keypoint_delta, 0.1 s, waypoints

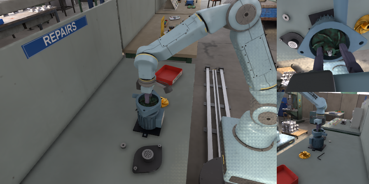R 13 477 567, -1 100 -1, 29 1 96, 38. Camera 648, -3 61 79, 100 6 0

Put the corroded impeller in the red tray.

R500500500507500525492499475
